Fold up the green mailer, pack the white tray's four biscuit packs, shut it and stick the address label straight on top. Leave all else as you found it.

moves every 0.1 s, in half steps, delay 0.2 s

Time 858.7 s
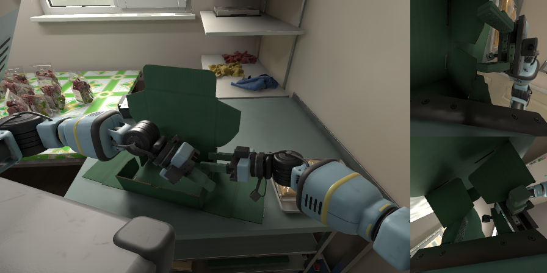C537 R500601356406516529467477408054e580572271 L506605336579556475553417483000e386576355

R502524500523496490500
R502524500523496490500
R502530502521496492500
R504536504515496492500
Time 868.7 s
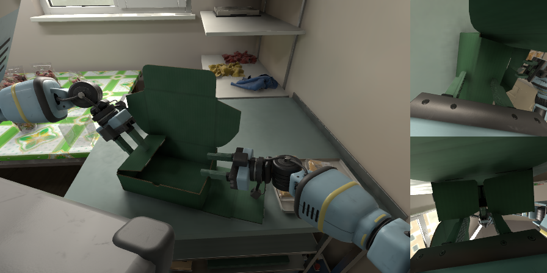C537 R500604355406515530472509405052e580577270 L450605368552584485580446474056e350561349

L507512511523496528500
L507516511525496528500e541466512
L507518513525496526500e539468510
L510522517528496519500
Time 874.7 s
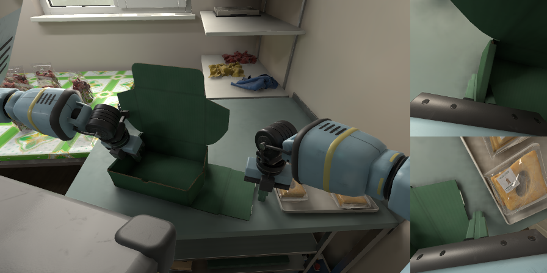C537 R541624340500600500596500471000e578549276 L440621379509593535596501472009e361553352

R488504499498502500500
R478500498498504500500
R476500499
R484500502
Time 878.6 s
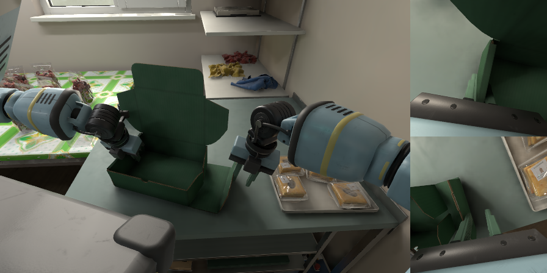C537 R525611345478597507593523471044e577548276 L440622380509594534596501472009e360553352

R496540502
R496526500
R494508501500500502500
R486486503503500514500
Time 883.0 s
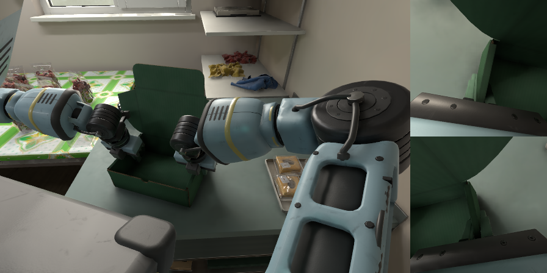C537 R498619362511593536595500470009e550536302 L440622379509594533596501471009e361553352

R510510497494500485500
R506512499495500488500
R506516499
R506522499498502496500
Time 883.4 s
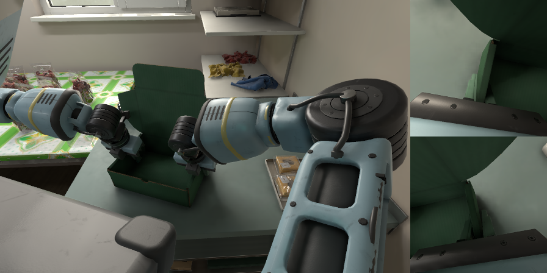C537 R498620362517592534595494471015e547536304 L440622379509594534596501471009e361553352

R506530497
R506536497
R506542497e495516509
R506542497e495516509
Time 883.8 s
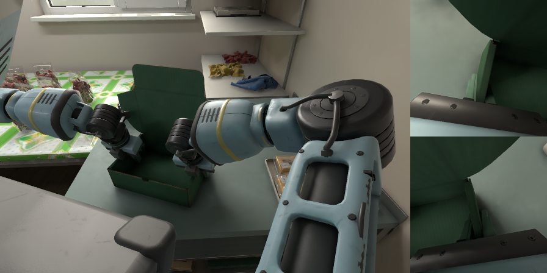C537 R498622362518593533595492470015e546537305 L440622379509594533596501472009e361553352

Re495516509
hold
R508540499504500496500
hold
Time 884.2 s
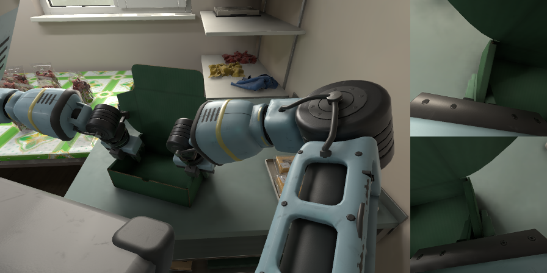C537 R498622361517593532595493470015e546537305 L440622379509594533596501472009e361553352

hold
L502502504500500500500
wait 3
R506520501504500496540 L500502504504500502531
R506498499504500496540 L500494504508500501500
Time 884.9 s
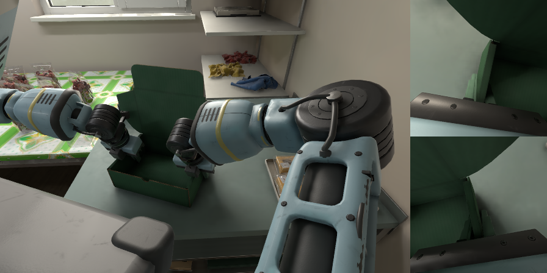C537 R498622361517593532595493470015e546537305 L440622379509594533596501472009e361553352

R502460498506500497540 L497458494
R499420494506500497540 L494418483
R495398490504500498537 L492394477
R499402486e507446469 L490400477496496496500e480450484
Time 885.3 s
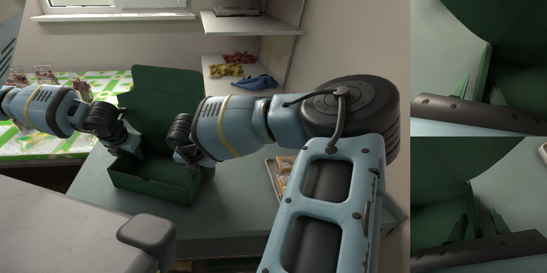C537 R499613361519593533595492470065e547532302 L439613378508593536596502472040e359549351

R520416482e522452457 L489420487484484482500e464470480
R543434473e541466447 L483440496473472469500e445496478
R565464465498496502500e560488439 L472454503464466464500e437512474
R582486459496494504500e571504432 L465458508462464464500
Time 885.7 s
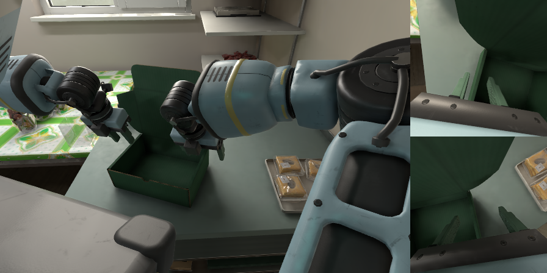C537 R503595356519592533595491470087e552522293 L436594374517595528598487484040e351542347

R590500456494494505500 L459468512458464468500
R590500460494494505500e575536428 L457470515457464470500
R592506474494492505500e567550435 L453474515455466475500
R592508492494492505500 L454472517453466477500
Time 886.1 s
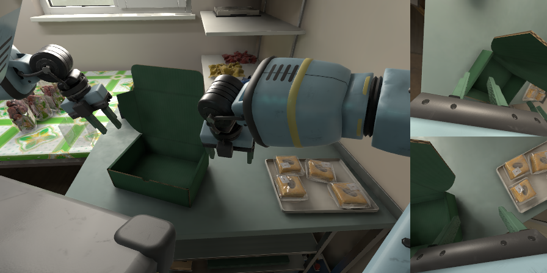C537 R522592347514594531597494475087e569526277 L428586376537593506591463519040e338546341

R590512519496494502500 L456472517450468479500
R585516543496494502500 L457474515452472483500
R580518556496494504500 L473484511471482489500
R579516558496494504500 L492496503490494497500
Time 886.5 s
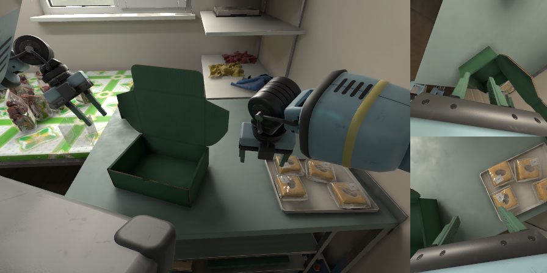C537 R542595351510595529598496481087e577534270 L417579380553583485575462553040e333550337

R580516556496492502500
R578520554496492502500
R565536547498494502500e489522533
R550550539500496502500e491522527
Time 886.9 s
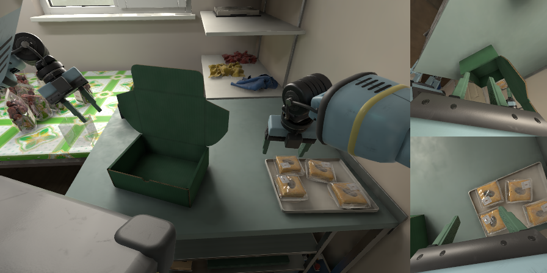C537 R560599363505596526599499486087e576540275 L417579380555582482573463557040e333550337

R526538521e494518521
R509514505500500500500
hold
R498498500
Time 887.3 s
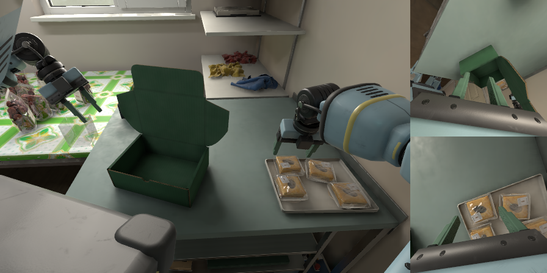C537 R567607369503597525599500488087e575543279 L417579380554582482573464557040e333550337

hold
hold
hold
R498500500 L498502496
hold
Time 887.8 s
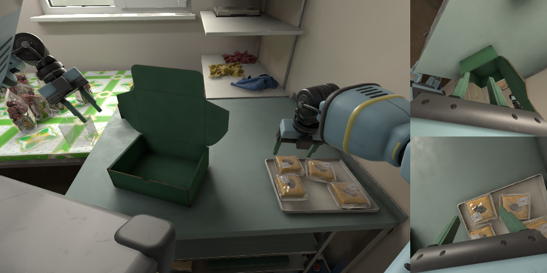C537 R566606369503597526599500488087e575543279 L417579380554582483573463557040e333550337

hold
hold
R502518502500492500497
R502536504500486500500
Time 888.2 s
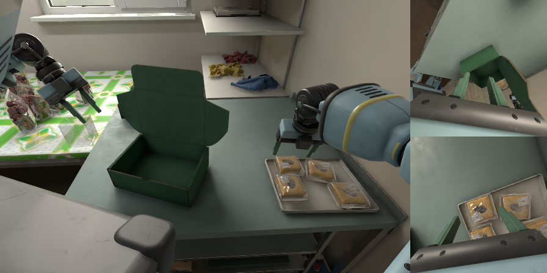C537 R566606369503597526599500488087e575543279 L416579379554582483573463557040e332550337

R502540502500490500500
R502530502500496500500
R500526500
R500522500
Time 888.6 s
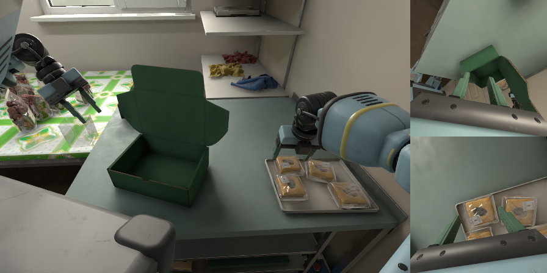C537 R567613369501597526600500495084e575547280 L416579379554582482573463557040e332550337

R500522498
R500520500
hold
hold
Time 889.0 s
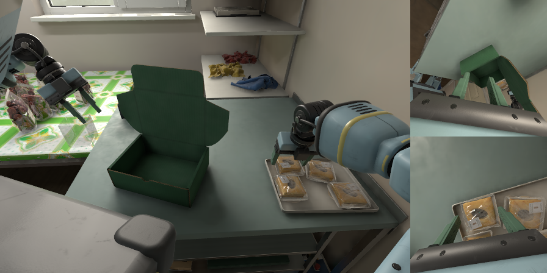C537 R567618369501597526600500495084e575549280 L416579379554582483573463557040e332550337

R500500500
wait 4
R502500498
hold
hold
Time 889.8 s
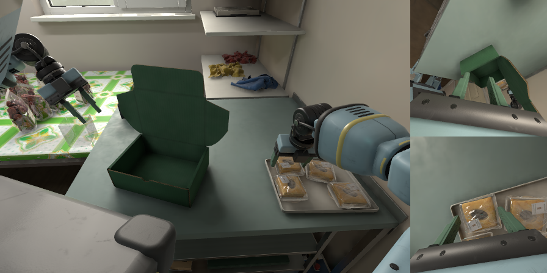C537 R567619369501597526600500495084e575549280 L416579379554582482573463557040e332550337

hold
R500500500500500500497
R500500500500500500496
hold
R500500500500500500497
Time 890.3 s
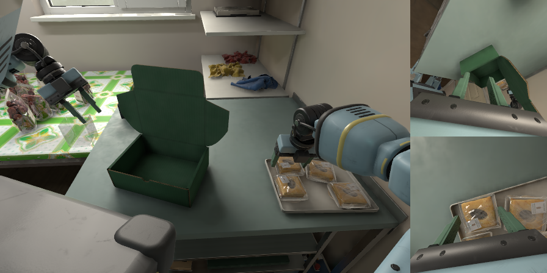C537 R567619369501597526600500495080e575549280 L416579379554582482573463557040e332550337

hold
R500500500500500500497
hold
R500500500500500500497
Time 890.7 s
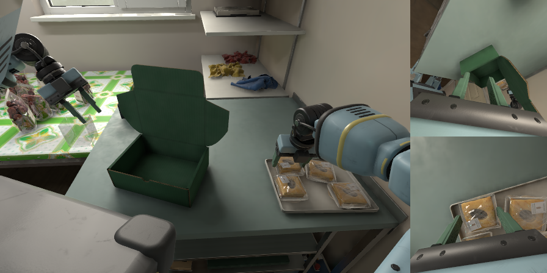C537 R567619369501597526600500495074e575549280 L416579379554582482573463557040e332550337

hold
R500500500500500500497
hold
R500500500500500500497
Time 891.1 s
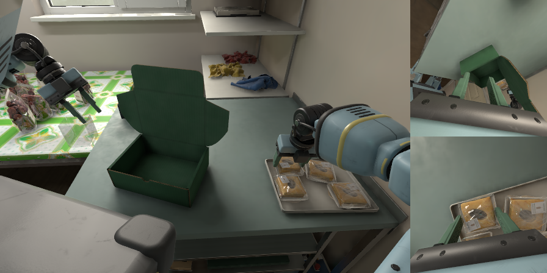C537 R567619369501597526600500495069e575549280 L416579379554582482573463557040e332550337

hold
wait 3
R500454500
R496410498
R481398488e499452486
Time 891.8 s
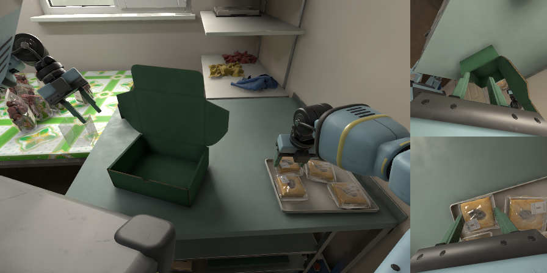C537 R567618369501597525600500495067e575548279 L416579379554582482573463557040e332550337

R463416472500504500500e502456480
R441444458500506500500e507464469
R424472446500508500500e509472467
R417488438498508500500
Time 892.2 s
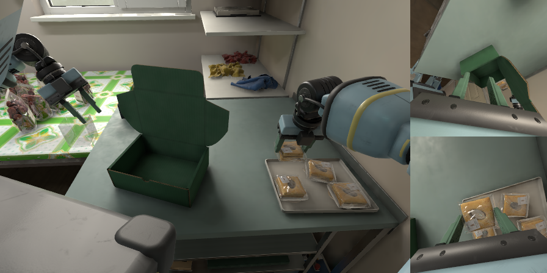C537 R561598365502597526600500493067e576539274 L416579379554582482573463557040e332550337

R415490439498508500500
R412490443500508502500
R408492451500508502500
R405494474498506500500e475470529
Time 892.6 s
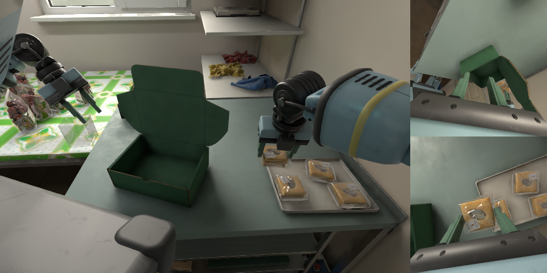C537 R543594351504597526599499487067e577535269 L416579379554582482573463557040e332550337

R400496503498506500500e458466555
R398500525500508500500e445474572
R402504539500508502500e436480577
R404500544500508502500
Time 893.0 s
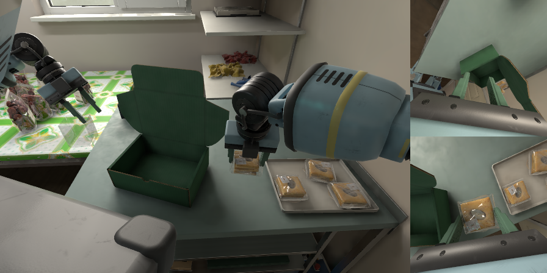C537 R522593348505597525598499482067e569528280 L416579379554582483574463557040e332550337

R404500544500508500500
R402502545500506500500 L500498500
R404504544500506500500
R406504544502508500500e414500557
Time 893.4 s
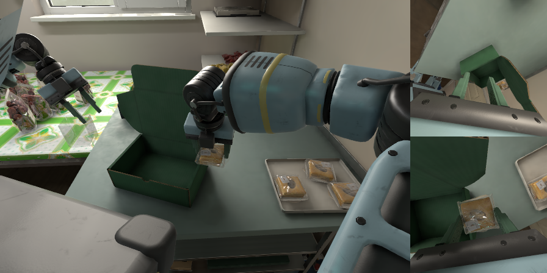C537 R500593357507597525597499475067e552526296 L416579379554582483574463557040e332550337

R406504546502506502500e409498550
R407506548502504502500
R409508548
R409508548
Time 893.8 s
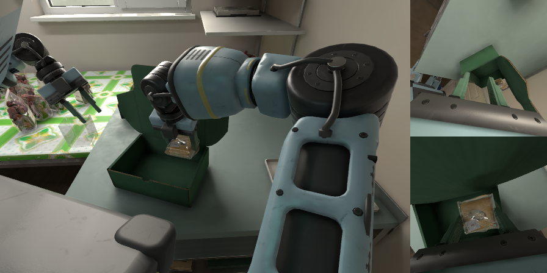C537 R479594367508597524596500471067e531527308 L416579379554582483574463557040e332550337

R414506543
R446504526
R483500510
hold
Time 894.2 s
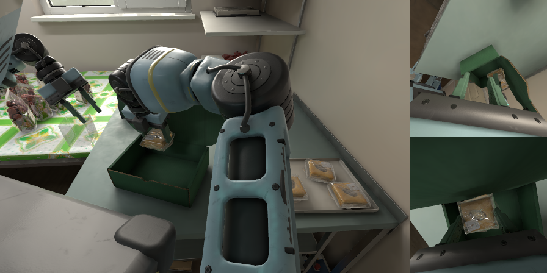C537 R459596376508597524595500470067e513532314 L416579380554582482574463557040e332550337

hold
hold
hold
R503522492
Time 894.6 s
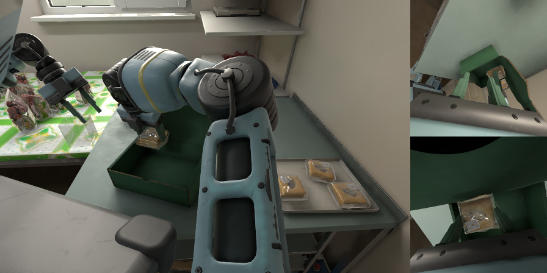C537 R459596377507597525595500470067e513532314 L416579379554582483574463557040e332550337

R506546485
R505558489
R502558498
R500556502
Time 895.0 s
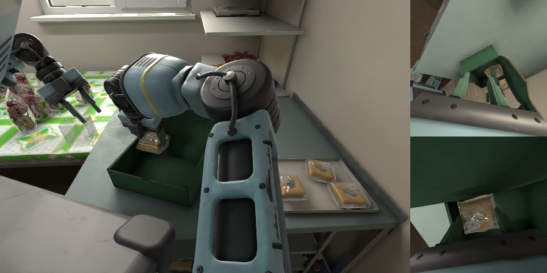C537 R459603375507597525595500470067e515535315 L416579379554582483573463557040e332550337

R503546506
R505534510e494514505
R503524510
R501522508
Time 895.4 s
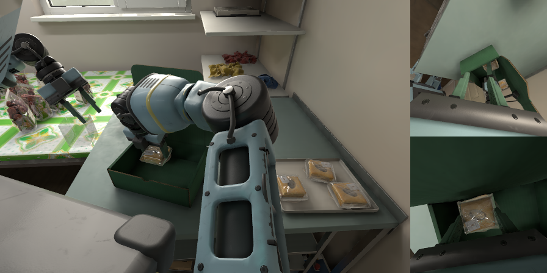C537 R460614375508597525595500470067e515541317 L416579379554582482573463557040e332550337

R500522504
R500512502
hold
hold
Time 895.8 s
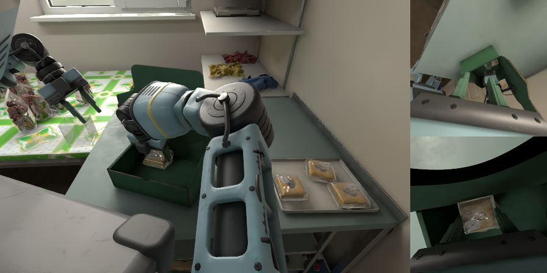C537 R460619377508597525595500470067e514543317 L416579380554582482573463557040e332550337

R500500500500500500520
hold
hold
hold
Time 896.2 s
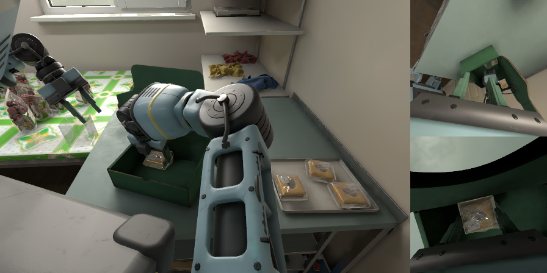C537 R460619377508597525595500470082e514543317 L416579379554582482573463557040e332550337

hold
R500494500
R500482498
R497448486
R493414475
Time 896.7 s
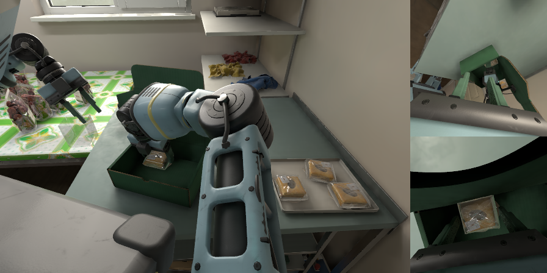C537 R460618377508597525595500470087e514542317 L416579379554582482573463557040e332550337

R498400466
R510406463
R544436461
R578468460e579464464
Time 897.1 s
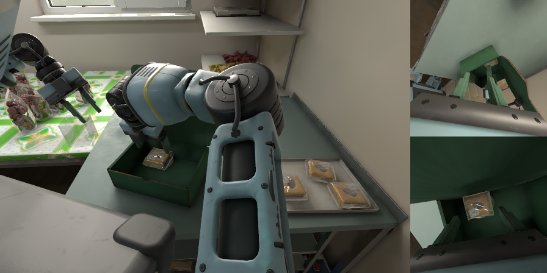C537 R460600371507596525595500470087e519530313 L416579379555582482573463557040e332550337

R598490459e590476458
R602498459e592488456
R600500459498502500500e587494453
R600500461
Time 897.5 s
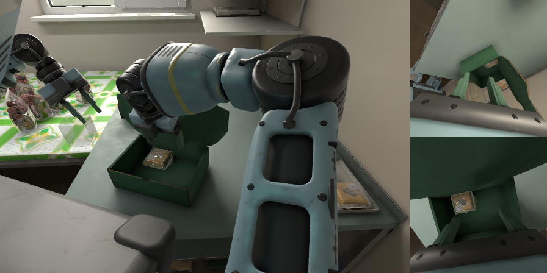C537 R477593362507596525595500470087e538524304 L416579379554582482573463557040e332550337

R600500461498504498500
R600500461
R600502461500504500500e573508434
R600502461500506500500e569508428
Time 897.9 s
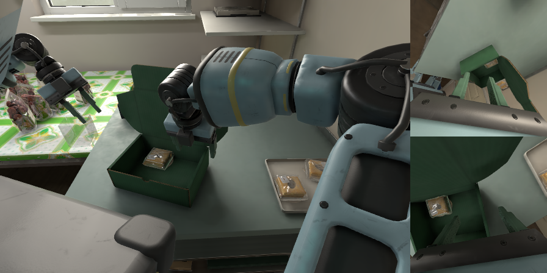C537 R500593354508597525595500468087e557525291 L416579379555582482573463557040e332550337

R598500461e563512427
R599500463498504500500e560520425
R604502477498504500500e551524432
R604506497500504498500e539528448
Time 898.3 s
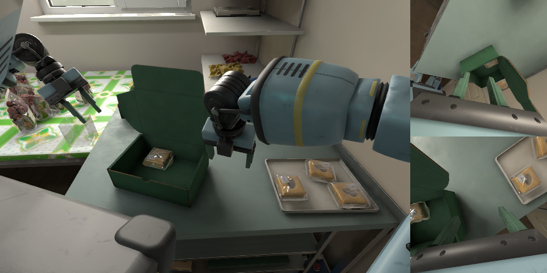C537 R522593346509597525594500466087e572528275 L416579379555582482573463557040e332550337

R602510517500506498500e526526465
R602512529e516520480
R601510538500504500500
R601512538500504500500
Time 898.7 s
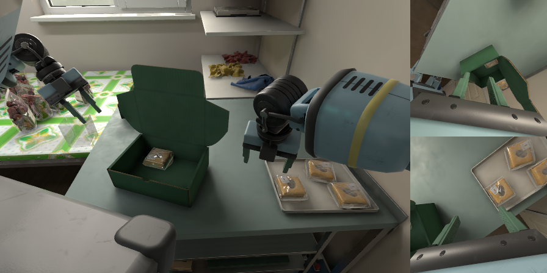C537 R545594346510597524593500462087e578534266 L416579379554582483573463557040e332550337

R601512538500504498500
R601510538502506498500
R601510540
R597516538500504500500e491512527
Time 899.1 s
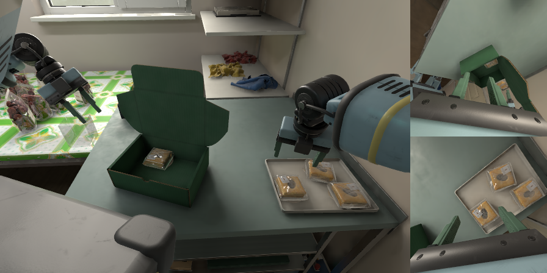C537 R567597355510597523591500460087e579538268 L416579379554582483573463557040e332550337

R584534533
R567548527502502498500
R536536516
R511512505
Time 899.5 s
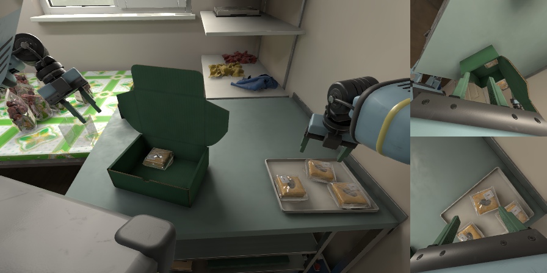C537 R587603362511597523590500457087e578543274 L416579379554582483573463557040e332550337

hold
R498498500
hold
hold
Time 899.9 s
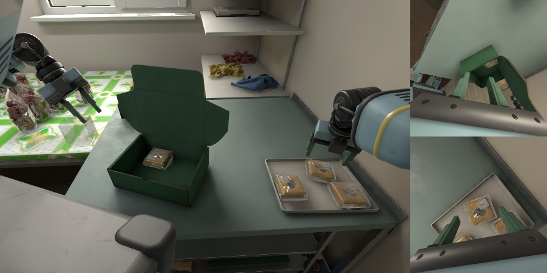C537 R590606364511597523590500457087e578544274 L416579379554582483573463557040e332550337

R498500502
hold
hold
hold
R502518500500492500500
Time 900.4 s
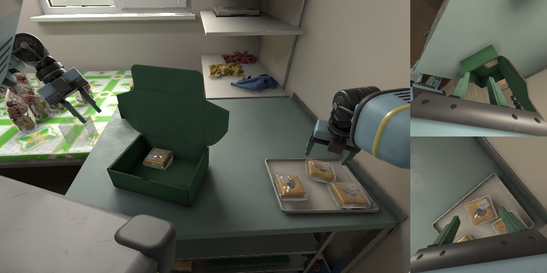C537 R590606364512597523590500457087e577544275 L416579379554582482573463557040e332550337

R502534502500486500500
R504538502500490500500
R502532502500496500500
R500526500
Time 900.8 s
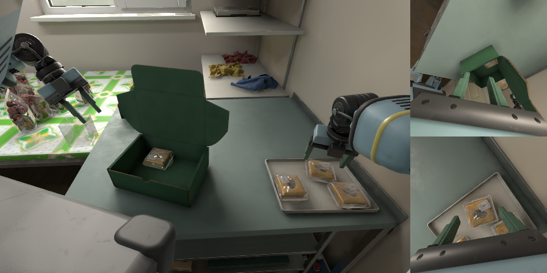C537 R591612364510597524593500463087e578547275 L416579379554582482573463557040e332550337

R500522500
R500520500
R500520500
R500512500
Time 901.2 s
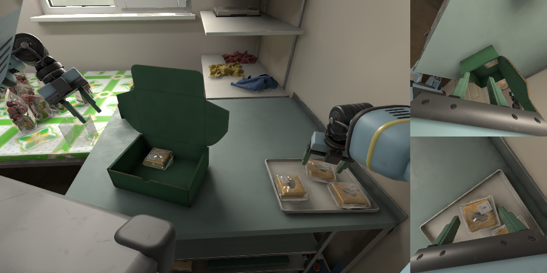C537 R591617364510597524593500463087e578549276 L416579379554582483573463557040e332550337

hold
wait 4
R502500498
hold
hold
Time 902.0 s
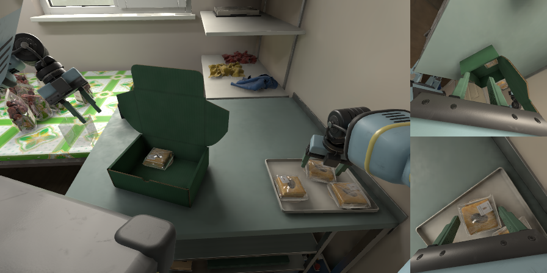C537 R591619364510597524593500463087e578550275 L416579379554582482573463557040e332550337

hold
R500500500500500500497
R500500500500500500496
hold
R500500500500500500497
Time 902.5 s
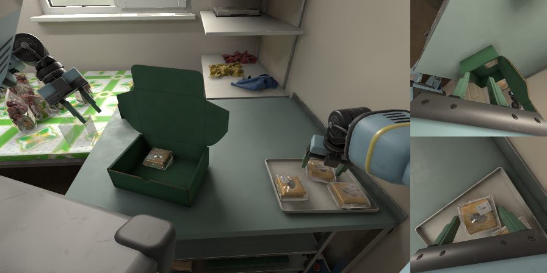C537 R591619364510597524593500463083e578550275 L416579379554582482573463557040e332550337

hold
R500500500500500500497
hold
R500500500500500500497
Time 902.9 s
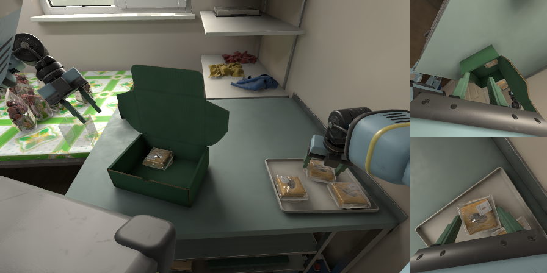C537 R591619364510597524593500463077e578550275 L416579379554582482573463557040e332550337

hold
R500500500500500500497
hold
R500500500500500500497
